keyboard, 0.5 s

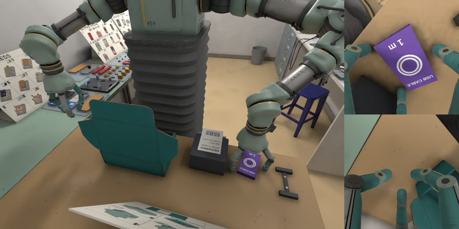R -382 379 542, -1 100 0, 99 1 -14, 36, tips 0 -26 146, 22 13 147, -22 13 146. L 237 541 419, 0 100 0, 86 0 -51, 108, tips 0 62 146, 54 -31 147, -53 -31 147. Base. Camera 555, -3 61 79, 100 4 0

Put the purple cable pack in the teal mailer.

L> x26 thumb 0 -12 1 index -13 7 0 middle 12 7 0
